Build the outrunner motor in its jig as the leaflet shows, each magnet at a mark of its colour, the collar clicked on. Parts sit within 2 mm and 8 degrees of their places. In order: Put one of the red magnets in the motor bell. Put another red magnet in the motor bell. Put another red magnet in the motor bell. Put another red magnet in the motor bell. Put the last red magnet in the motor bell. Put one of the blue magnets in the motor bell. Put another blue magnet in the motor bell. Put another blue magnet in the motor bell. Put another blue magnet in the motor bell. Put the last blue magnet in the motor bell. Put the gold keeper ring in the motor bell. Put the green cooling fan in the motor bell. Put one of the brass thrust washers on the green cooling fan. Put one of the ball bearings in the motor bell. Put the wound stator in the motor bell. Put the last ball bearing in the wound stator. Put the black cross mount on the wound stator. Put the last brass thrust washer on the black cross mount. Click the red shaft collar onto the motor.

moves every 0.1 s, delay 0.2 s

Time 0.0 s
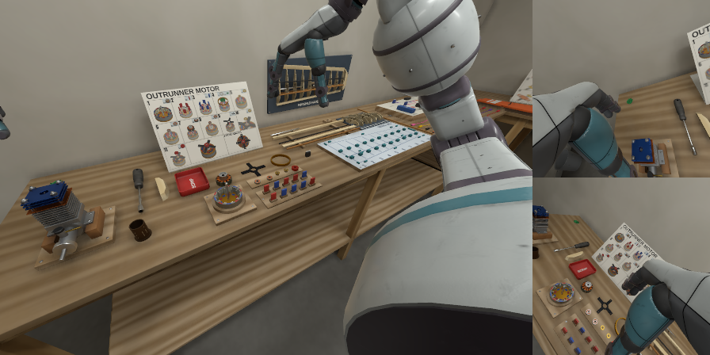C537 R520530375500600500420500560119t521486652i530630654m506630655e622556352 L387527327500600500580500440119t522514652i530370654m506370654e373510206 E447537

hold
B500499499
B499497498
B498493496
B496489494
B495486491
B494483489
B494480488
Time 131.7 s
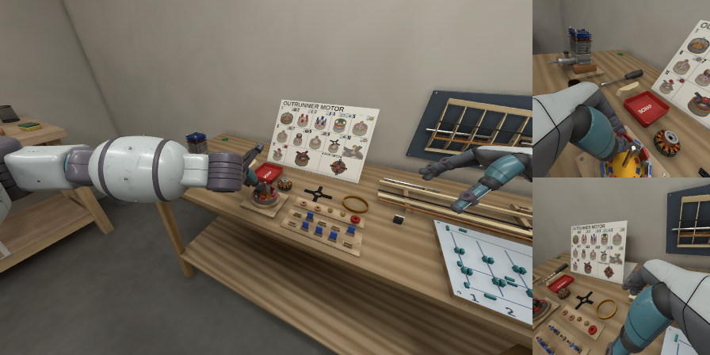C533 R606564342435574515523500597119t521486652i530630654m506630655e654511196 L494596387555575536560494421000t521452653i525433655m508445579e369546327 E529532

L501486501t504488496i502511496m500499499
L500478500
L501473499e502488501
L505468497500501502500
L509468494500503503500
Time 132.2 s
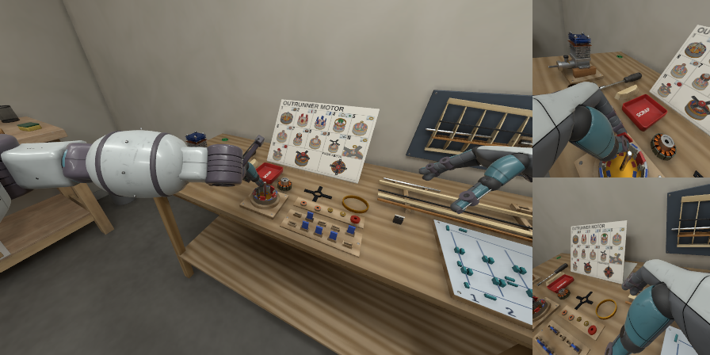C533 R606564342435574515523500597119t521486652i530630654m506630655e654511196 L494590387555575536560494421000t521452653i525432655m508444578e368545327 E529532

L515479490500508507500
L518491488500512510500
L518497489500514511500
L517498490500515512500
L516499490500515512500
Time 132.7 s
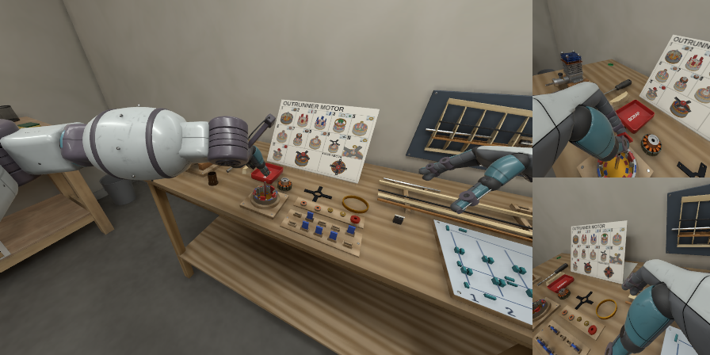C533 R606564342435574515523500597119t521486652i530630654m506630655e654511196 L500578383551580530552499415000t521452653i525432655m508444578e372540330 E529532

L515499490501514511500
L515499491501514511500e510492507
L515499491500515511500e512491507
L515499491500515512500e513493508
L514499490500514512500e513492508
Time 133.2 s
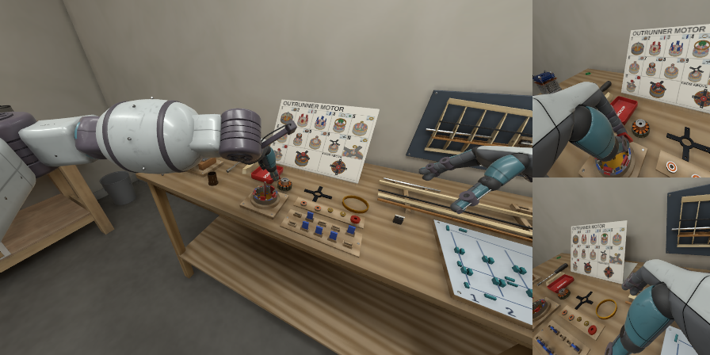C533 R606564342435574515523500597119t521486652i530630654m506630655e654511196 L508578377538590519526509404000t521452653i525432655m508444578e379537335 E529532

L515499490500514511500
L516500490500514511500
L517500490500514511500
L517500489500514511500
L518503487500515512500
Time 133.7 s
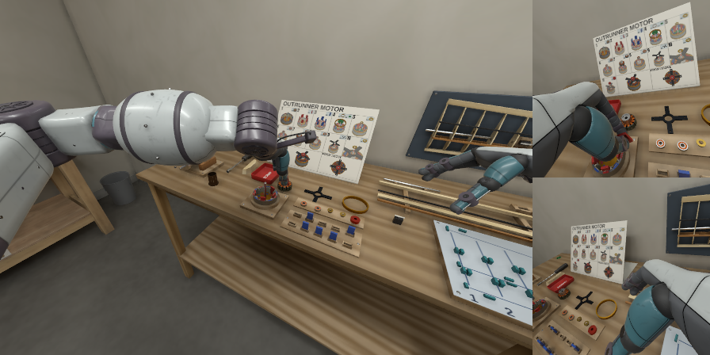C533 R606565342435574515523500597119t521486652i530630654m506630655e654511196 L516578372521597511497512401000t521452653i525432655m508444578e387533340 E529532

L519507487501514511500t505487496e524491510
L517516488501509507500
L513524490500505503500
L507529494
L502528499
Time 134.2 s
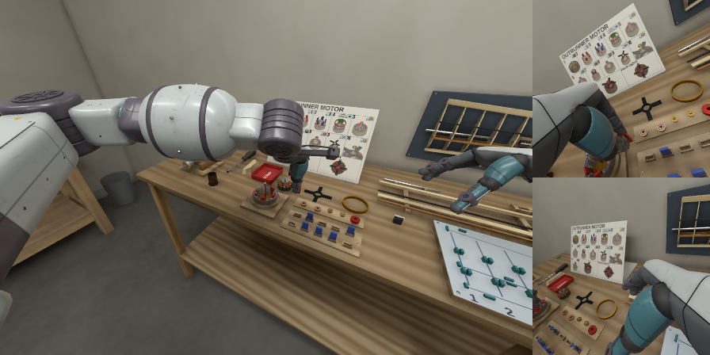C533 R606564342435574515523500597119t521486652i530630654m506630655e654511196 L524582365504599509471510405000t521452653i525432655m508444578e398530345 E529532

L500525500e501510501
L500520500e501505500
L500511499500500500500
hold
hold
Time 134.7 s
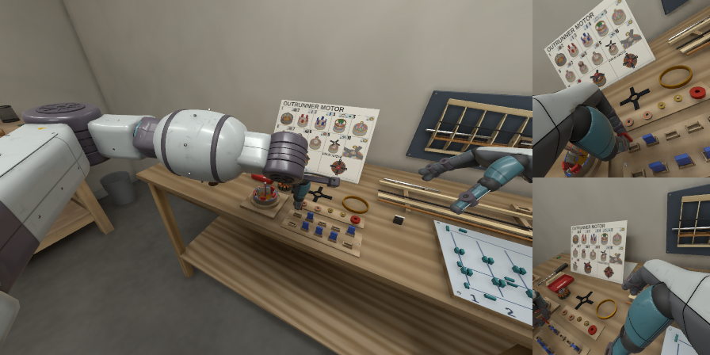C533 R606565342435574515523500597119t521486652i530630654m506630655e654512196 L526596364503600509469509405000t522452653i525432655m508444578e401536346 E529532

L500499501
hold
hold
L498500499500501499500
L497501499500501497500
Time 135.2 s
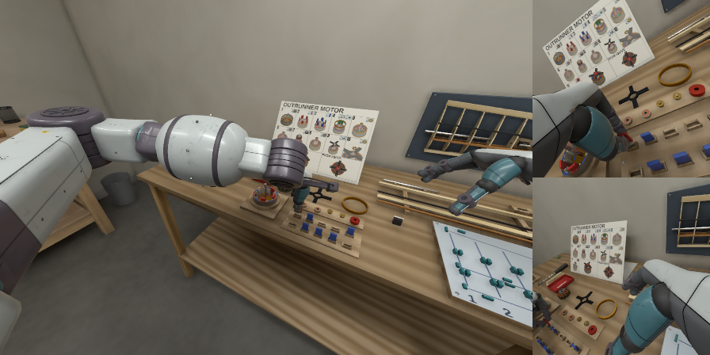C533 R606566343435574515523500597119t521486652i530630654m506630655e654512196 L526598364503600508469509405000t522452653i525432655m508444578e401537347 E529532

L497502500
L499502500500501499500
L500503500
L501504500
L500505500
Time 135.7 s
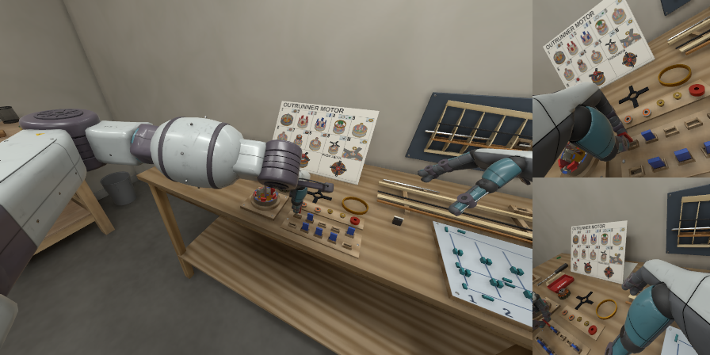C533 R606566343435574515523500597119t521486652i530630654m506630655e654512196 L526599364506599508468510406000t522452653i525432655m508444578e398539346 E529532

L500505500
L500505500
L500504499
L500504499
L500504500
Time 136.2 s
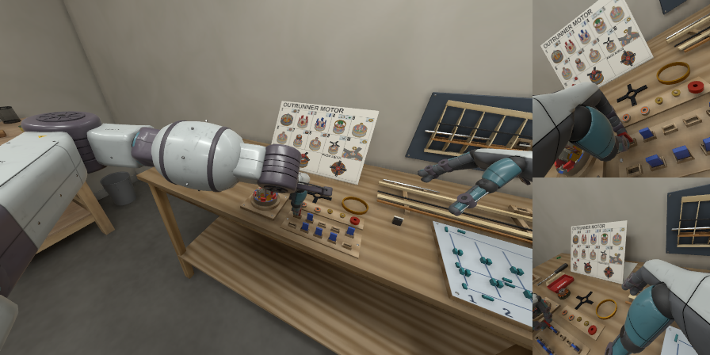C533 R606566343435574515523500597119t521486652i530630654m506630655e654512196 L526601364506599508468510406000t522452653i525432655m508444578e398540346 E529532

hold
hold
hold
Lt503493498i501505498
Lt500501500i500501500
Li500499500
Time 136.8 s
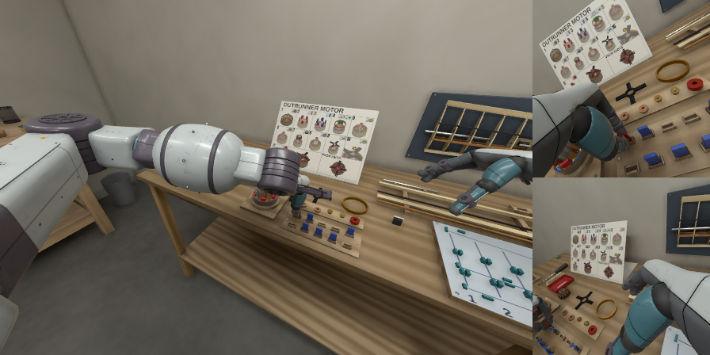C533 R606566343435574515523500597119t521486652i530630654m506630655e654512196 L526603364506599508468510406000t522452653i525432655m508444578e398541346 E529532

Lt500501500
Li500499500
Lt501501500i500499500
Lt500505500i499495500m500500501
Lt500506500i499494500m500500502
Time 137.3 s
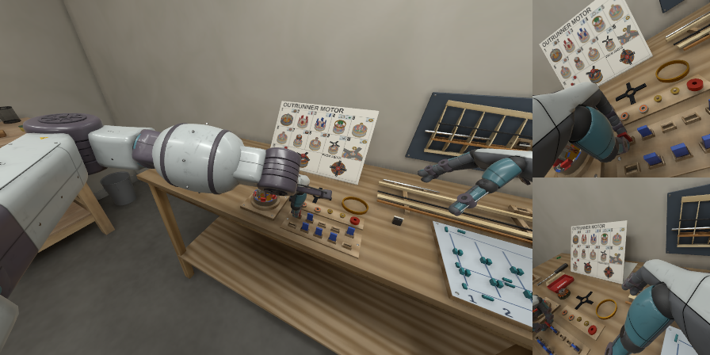C533 R606566343435574515523500597119t521486652i530630654m506630655e654512196 L526602364506599508468510406000t521454653i525430655m508444578e398541346 E529532

Lt500504500i499495500m500502509
Lm500501506
Lm500501509
Lm500500506
Lm500500506
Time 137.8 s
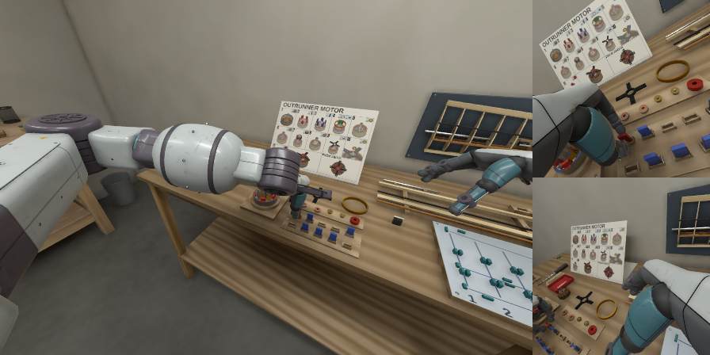C533 R606566343435574515523500597119t521486652i530630654m506630655e654512196 L526602364506599508468510406004t521459653i524424655m509446585e398541346 E529532

hold
Lm500500502
L499500501498500496500
L497500502494500490500
L495501503492500485500e469507485
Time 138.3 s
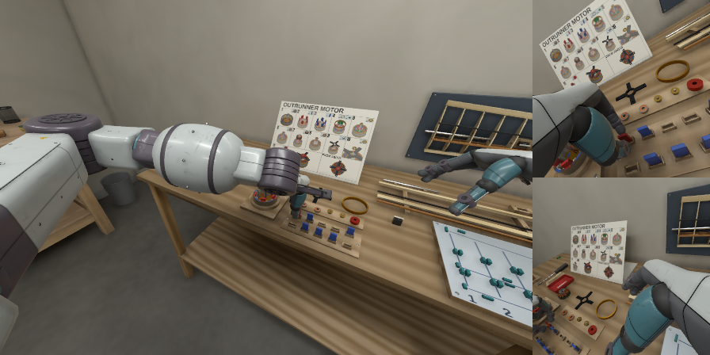C533 R606566343435574515523500597119t521486652i530630654m506630655e654512196 L526602364506599508468510406004t521459653i524424655m509446592e398541346 E529532

L495501503491501483500e465508482
L496500502491501483500e468508482
L496500502491501483500e468509481
L496501502491500482500e471509481
L496502503491500482500
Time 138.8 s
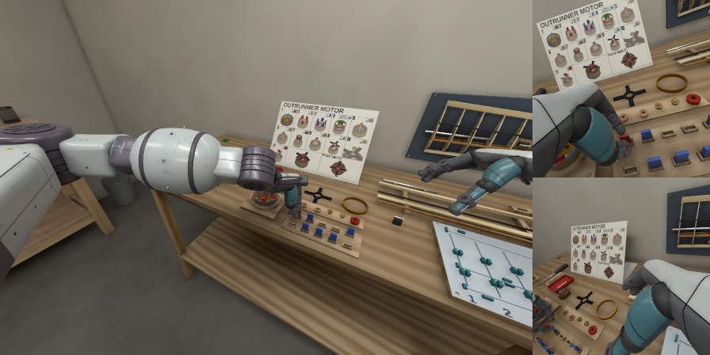C533 R606566343435574516523500597119t521486652i530630654m506630655e654512196 L525603364530595495469505405004t522459653i524424655m509446592e384544338 E529532

L495503503491501483500
L495502503491501483500
L497501502493500486500
hold
L500500501499500498500
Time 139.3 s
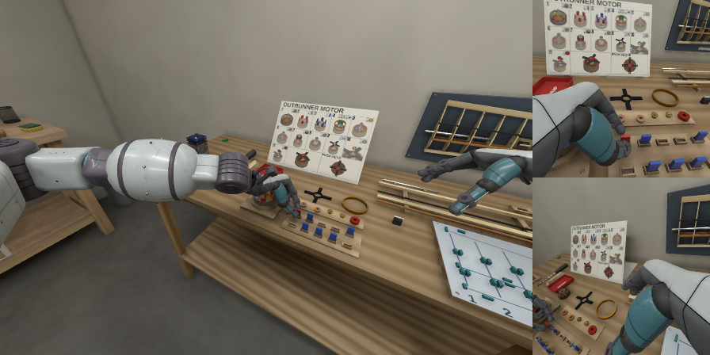C533 R606566343435574515523500597119t521486652i530630654m506630655e654512196 L524603365558579479468499405004t522459653i524424655m509446592e371549329 E529532

L500500500
hold
Lt500497500i500503500
L500501499t500495500i500505500
hold
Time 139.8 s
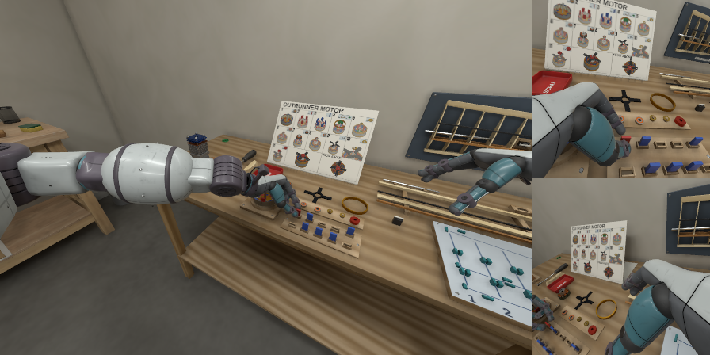C533 R606566343435574515523500597119t521486652i530630654m506630655e654512196 L524602365563574477468498405004t522459653i524424655m509446592e369549328 E529532

Lt500496500i501505500
Lt500496500i501505500
Lt500496500i501505500
Lt500499499i500502499
Lt500494498i501506498m500500498
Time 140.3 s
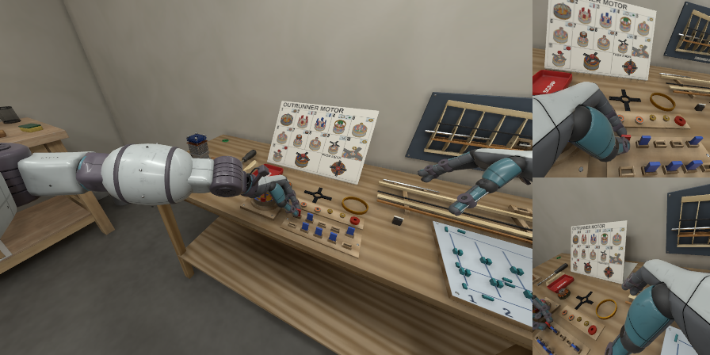C533 R606566343435574515523500597119t521486652i530630654m506630655e654512196 L524603365563574477468498405000t522454653i525431655m509446593e369550328 E529532

Lt501489496i502511496m500501496
Lt501487496i502512496
L500495500i502512496m500500496
L500486500m500500496
L500476500500496500500m500500496
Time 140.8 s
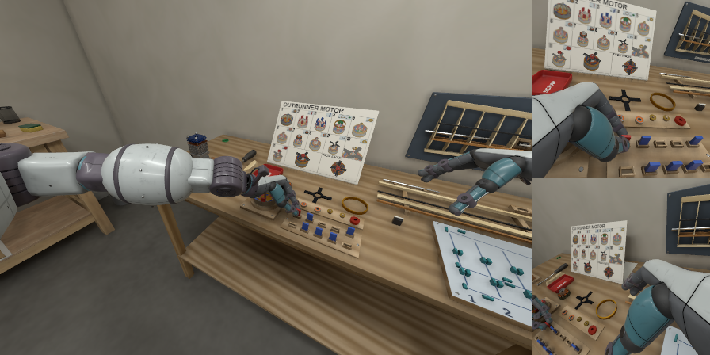C533 R606566343435574515523500597119t521486652i530630654m506630655e654512196 L524602365563575477468498405000t522453653i525433655m509447589e369550327 E529532

L500468500500490500500m500500496e501491501
L498465500500486500500e500490501
L495467501500483500500t502488496m500500496e503492502
L490472505500482500500e501493501
L486477509500482500500
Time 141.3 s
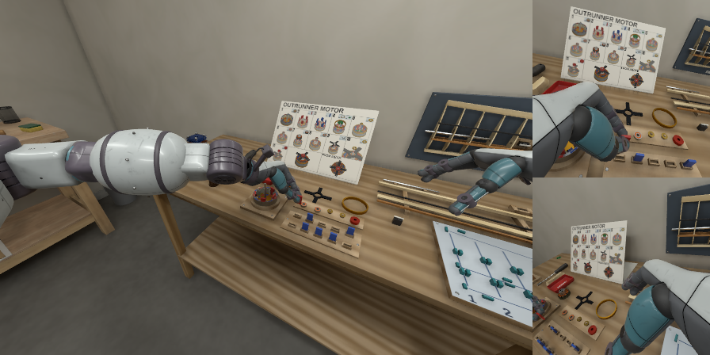C533 R606566343435574515523500597119t521486652i530630654m506630655e654512196 L523588365566574487483498401000t521452653i525433655m509446583e369546327 E529532

L482485512500482501500m500499498
L480491514501482501500
L479496516500481500500
L478499516500481500500m500499499
L478500516500482501500
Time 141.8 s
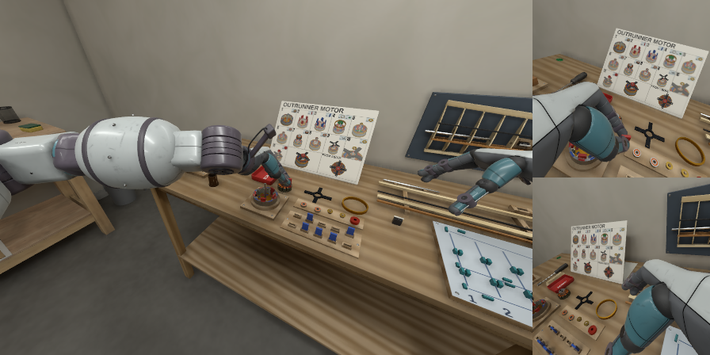C533 R606566343435574515523500597119t521486652i530630654m506630655e654512196 L514578372566574510517498402000t522452653i525433655m509445579e369544327 E529532

L477501517500482501500e502497502
L475503519500481501500
L472506521500481501500
L475514519500486501500
L483523514500493501500
